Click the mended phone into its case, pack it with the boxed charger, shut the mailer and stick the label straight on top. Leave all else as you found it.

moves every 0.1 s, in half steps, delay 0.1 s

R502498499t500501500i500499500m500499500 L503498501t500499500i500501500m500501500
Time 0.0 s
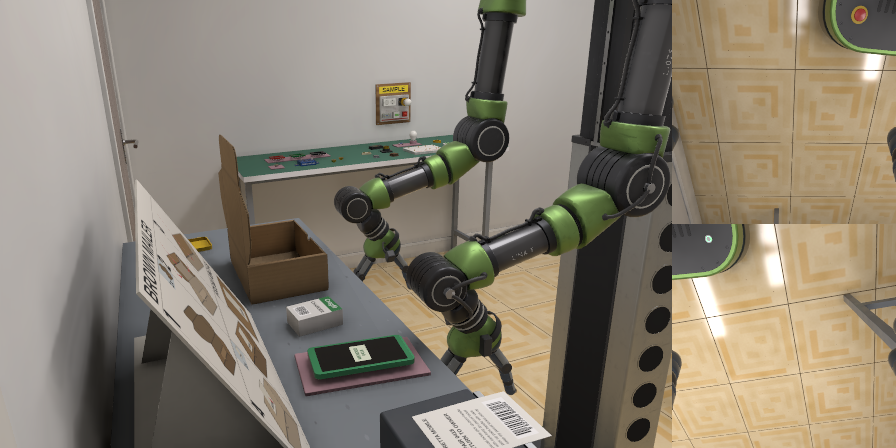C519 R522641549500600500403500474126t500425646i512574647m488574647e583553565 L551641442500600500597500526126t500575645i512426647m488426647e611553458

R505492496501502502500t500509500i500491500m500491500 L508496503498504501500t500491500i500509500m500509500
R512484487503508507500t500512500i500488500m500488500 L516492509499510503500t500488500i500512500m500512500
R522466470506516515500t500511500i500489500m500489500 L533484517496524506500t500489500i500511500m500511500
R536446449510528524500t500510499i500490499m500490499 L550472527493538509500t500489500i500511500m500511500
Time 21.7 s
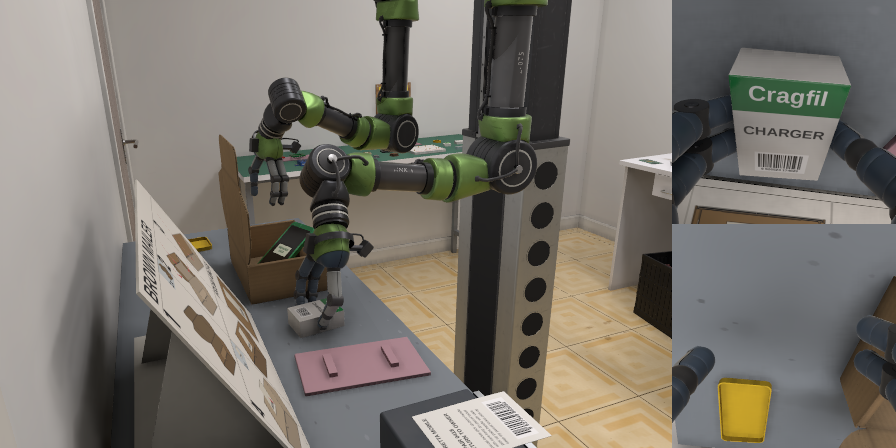C519 R454581559488599491561500421087t500447646i512552646m488552647e535554601 L486603450476597489543501410049t500533645i512467646m488467646e574554498

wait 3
R503494501 L503496501
R503482501e497482499 L501484502e500482500
R501464502e497466499 L501466502e498466501
R501454502e499452498 L501454502e497452499
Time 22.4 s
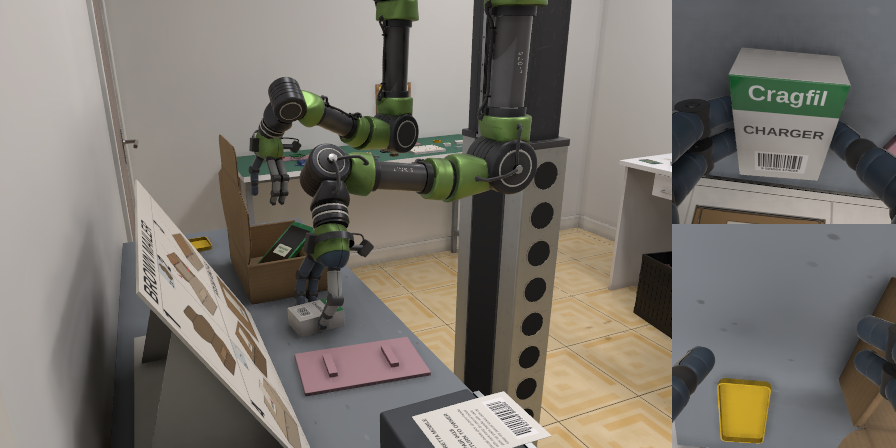C519 R454580559489599491561500421087t500447646i512552646m488552647e535553601 L486603450476597489543501410049t500533645i512467647m488467647e574553498

R503458501e499456498 L503456501e500456500
R503472501e499470498 L503470501e500470500
hold
hold
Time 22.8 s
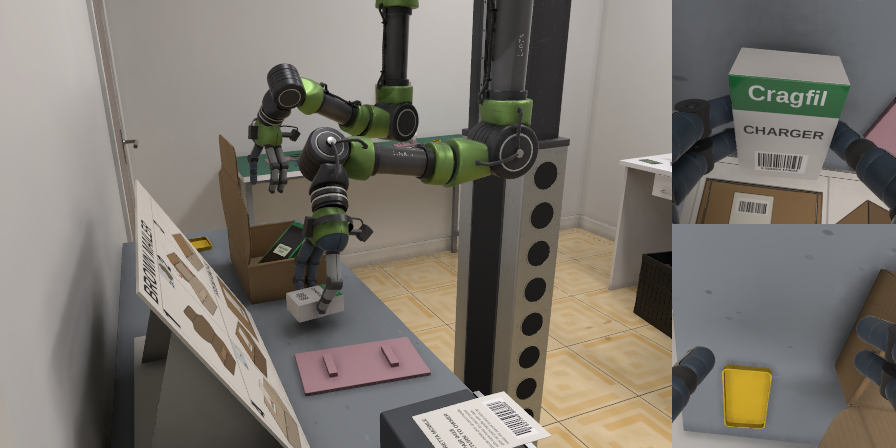C519 R454573559489599491561500421087t500447646i512552646m488552647e535546601 L486596451476597489543501410049t500533645i512467647m488467647e574546498

hold
hold
R503498501
hold
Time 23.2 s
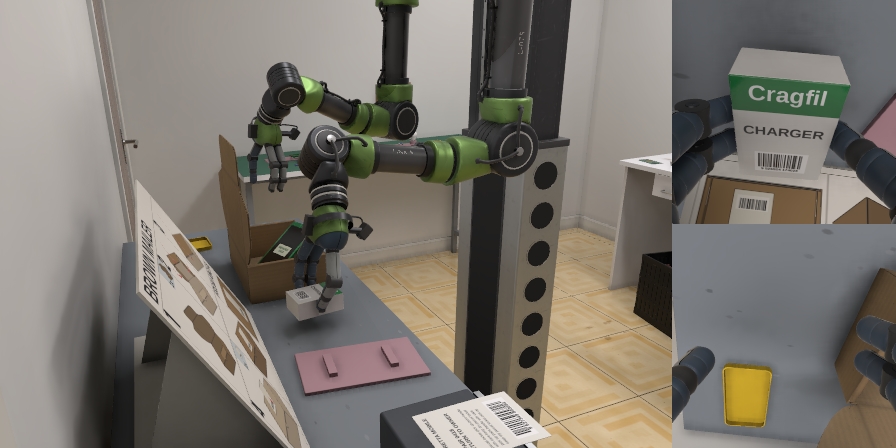C519 R453573559489599491561500421087t500447646i512552646m488552647e535546601 L486595450476597489543501410049t500533645i512467647m488467647e574546498

B500505501
L503498501 B501515503
B501529506
B501541508
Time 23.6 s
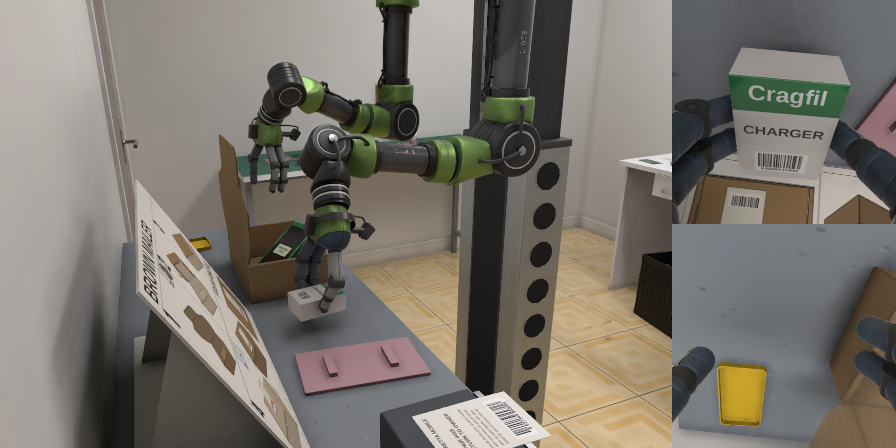C519 R454573556489599490561499421087t500447646i512552646m488552647e535546598 L487595448477597488544500410049t500533645i512467647m488467647e575546495

B501550510
B502556512
B502557512
B502554511
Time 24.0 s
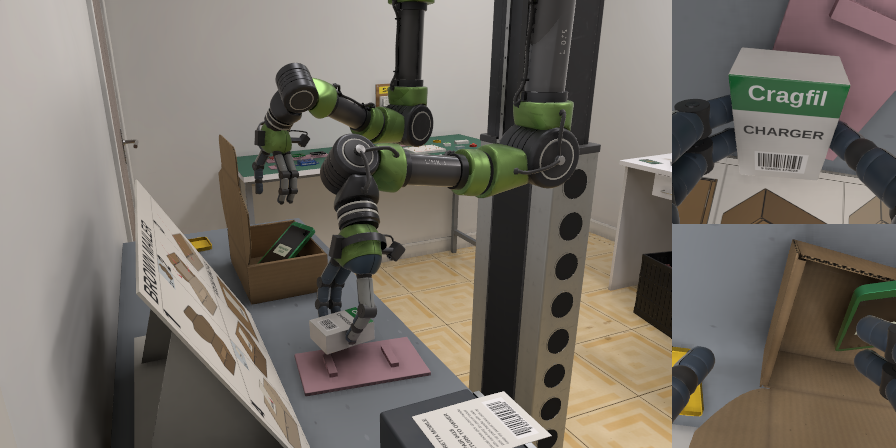C519 R463573525489599491564500423087t500447646i512552646m488552647e542546572 L500595419477597489547501412049t500533645i512467647m488467647e586546470

B501546510
B501537508
B501524505
B500511502
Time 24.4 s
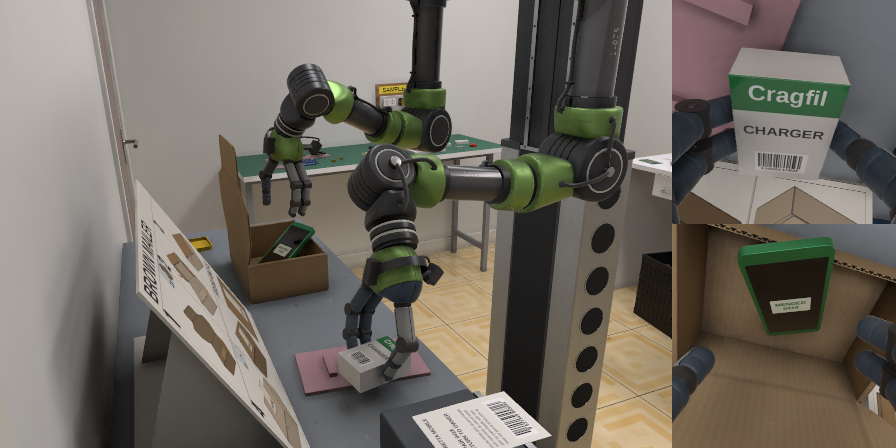C519 R469573508489599491566500425087t500447646i512552646m488552647e547546558 L508595402477597488549501413049t500533645i512467647m488467647e592546457

hold
hold
hold
hold
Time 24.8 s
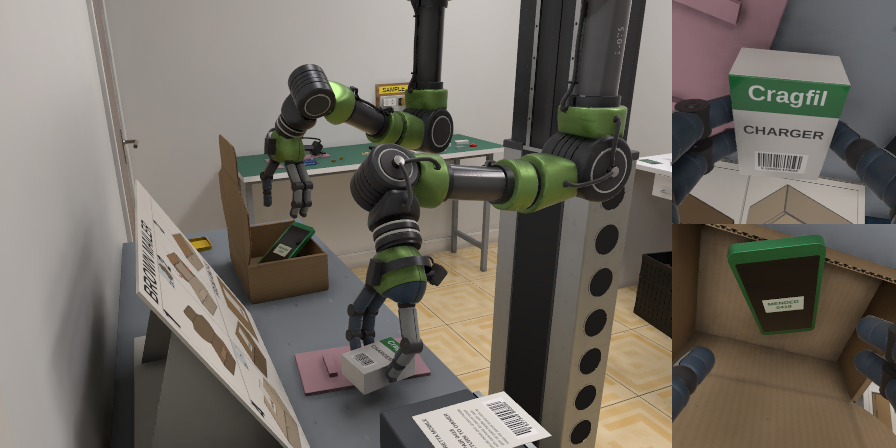C519 R469573509489599490566500425087t500447646i512552646m488552647e548546555 L508595403477597487549500413049t500533645i512467647m488467647e594546455

hold
hold
hold
hold
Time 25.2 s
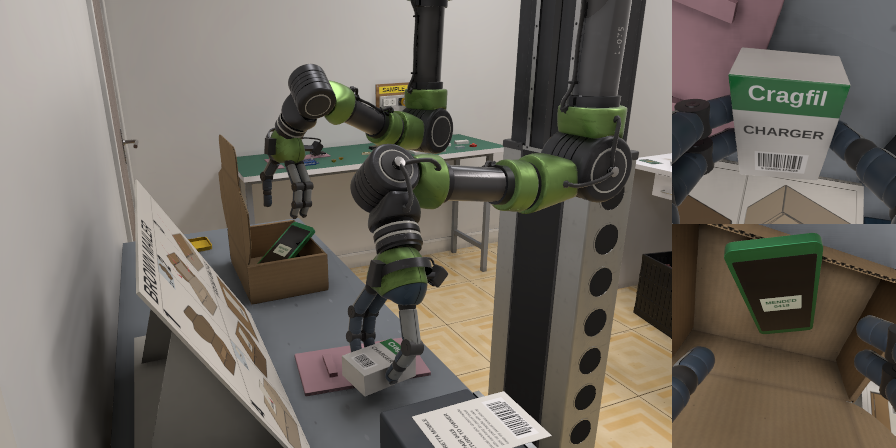C519 R469573507489599491566500425087t500447646i512552646m488552647e547546555 L509595401477597488549501413049t500533645i512467647m488467647e594546455

hold
R500508504503500497500t500501500i500499500m500499500
R498518501507500491500
R497538499516500481500
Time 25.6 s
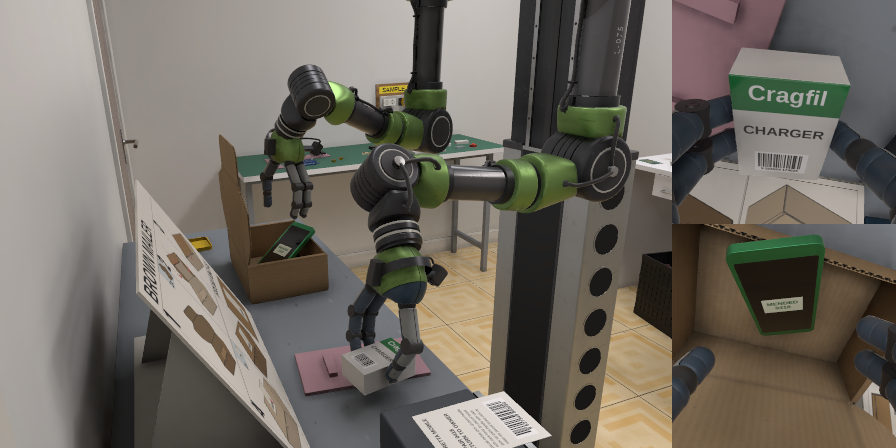C519 R469574508491599492566500425086t500448645i512551646m488551647e547546554 L509595402477597488549500413049t500533645i512467647m488467647e594546455

R495552498524498473500
R495560498527498470500
R496558500526498468500
R498554501525500471500
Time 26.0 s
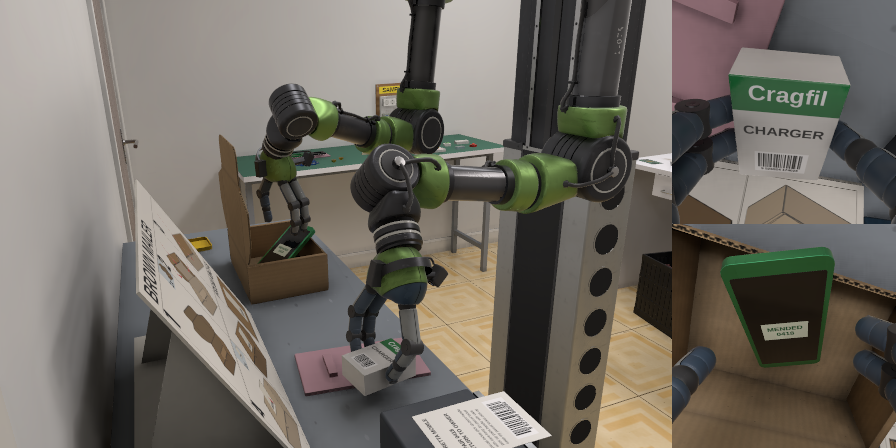C519 R468584508508599507567499426086t500448645i512551646m488551647e539545547 L509595402477597488549501413049t500533645i512467647m488467647e593546455

R501548502524500473500
R503542501520500479500
R503534501514500486500t500504500i500495500m500496500
R503528501508500493500t500512500i500487500m500488500
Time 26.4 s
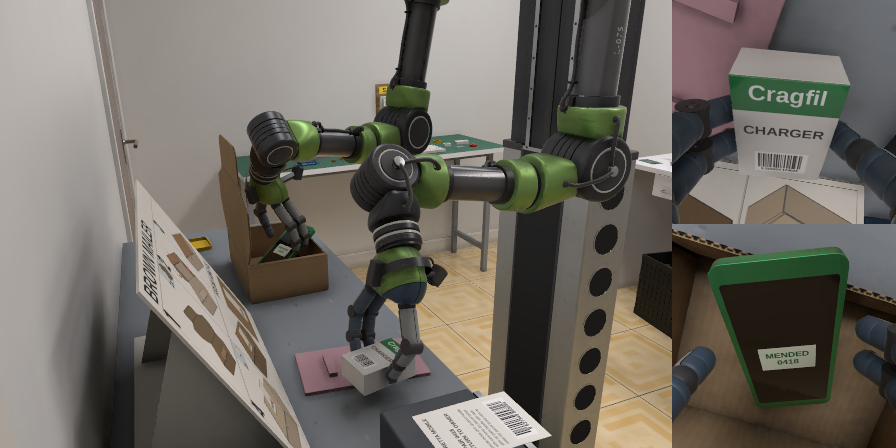C519 R468591508521596518567499425085t500448645i512551646m488551647e534544543 L509595402477597488549500413049t500533645i512467647m488467647e594546455

R501522502505500496500t500512500m500488500
Rt500511500i500489500m500488500
Rt500503500i500497500m500498500
Rt500512498i500490499m500491499
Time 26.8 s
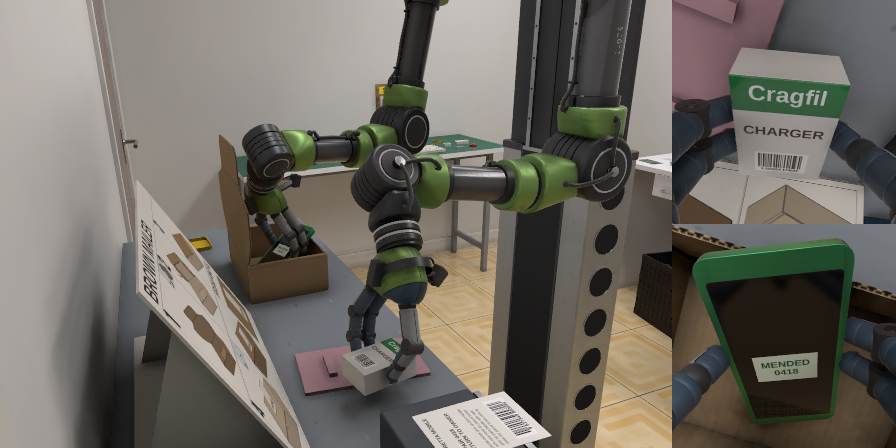C519 R469594508524595521567500425067t500458646i512542646m488542647e532543541 L509595402477597488549501413049t500533645i512467647m488467647e594546455

Rt500522496i500483498m500484498
Rt500523496i500482498m500483498
Rt500525495i500478497m500479497
hold
R503502501
R503502501500500500500
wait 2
R503490501497500503500
R503478503494500507500
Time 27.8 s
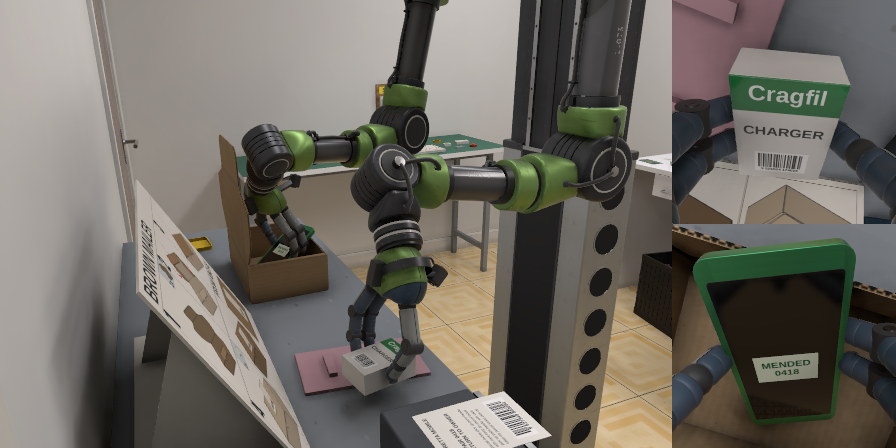C519 R468595508524595521567499425064t500460645i512541646m488541646e531543541 L509595402477597488549501413049t500533645i512467647m488467647e594546455

R504464505490500513500
R507452506484500519500
R514440507475500529500
R519432510465500538500
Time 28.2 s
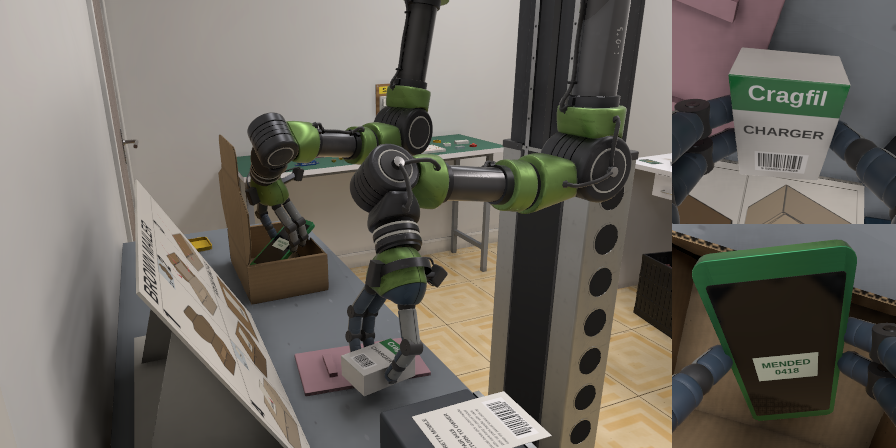C519 R469590508518597516567500425064t500460645i512541646m488541646e535544544 L509595402477597488549501413049t500533645i512467647m488467647e594546455

R527424515458500547500
R529424525455500548500
R524446555465504538500
R508476590480508521500
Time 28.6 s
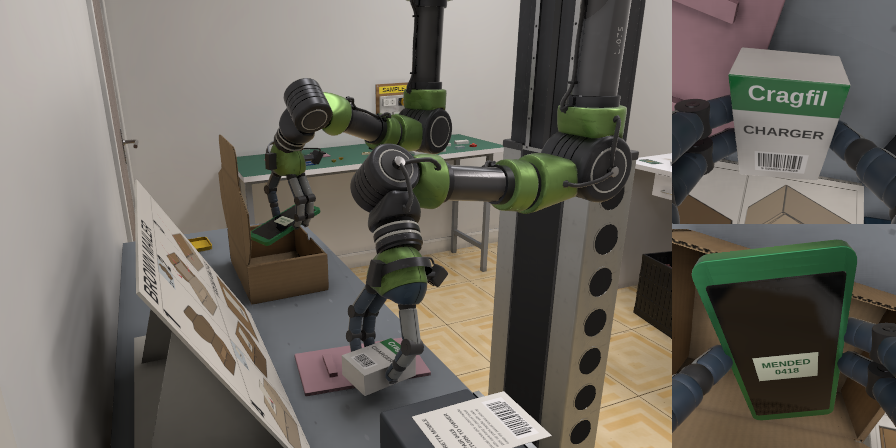C519 R472578510493600493567500426064t500460645i512541646m488541646e549546557 L509595402477597488549501413049t500533645i512467647m488467647e594546455

R487504619494512507500
R467520634501514497500
R445526638504516494500
R429528634507516491500
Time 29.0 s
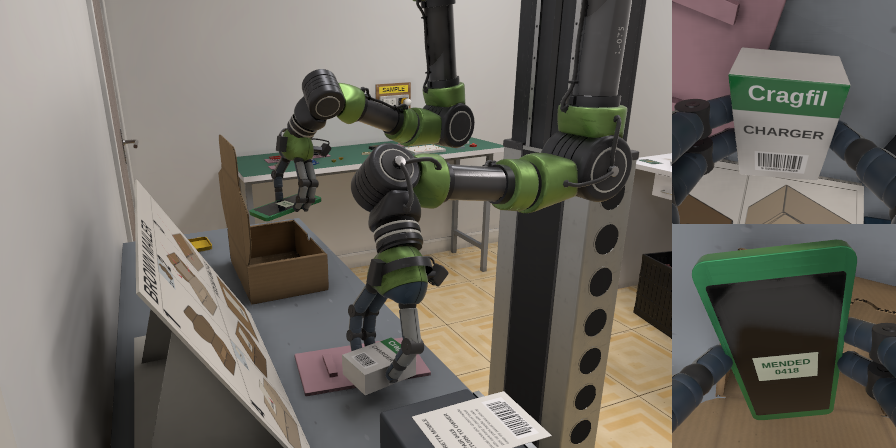C519 R469577530485598486562498421064t500460645i512541646m488541646e563544562 L509595402477597488549501413049t500533645i512467647m488467647e593546455

R412528624508516493500
R397528614508516493500
R384526603506514493500 Lt500477494i500520494m500520494
R374524594506514493500
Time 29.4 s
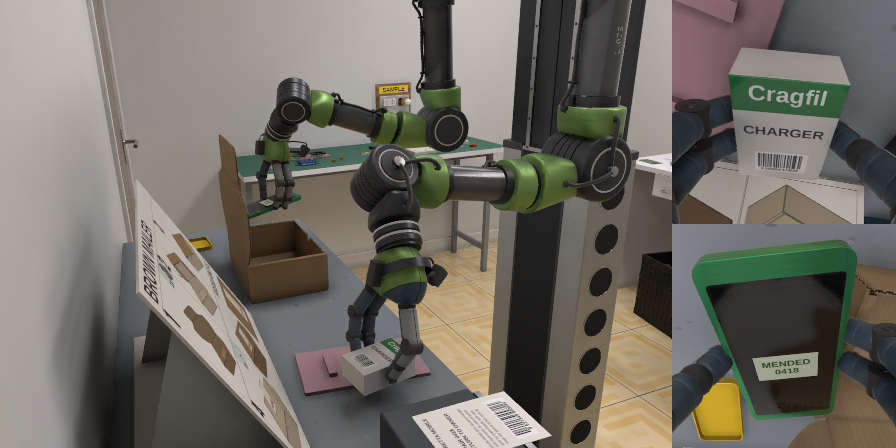C519 R456582549488599489555498416064t500460645i512541646m488541646e555545557 L509595402477597488549501413049t500533645i512467647m488467647e593546455

R365522582506514493500
R360522571507512495500
R356520560507512495500
R356516554507510495500
